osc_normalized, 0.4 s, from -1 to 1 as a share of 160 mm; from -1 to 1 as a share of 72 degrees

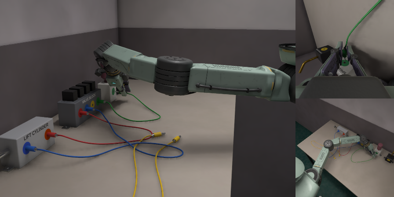R 840 -258 51, -1 -69 -73, 1 73 -69, 11. Base. Camera 408 936 380, 26 -93 -28, -96 -27 0

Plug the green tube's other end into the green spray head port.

[0.060, -0.005, 0.000, 0.000, 0.000, 0.000, 1.00, 0.000, 0.000, 0.000]
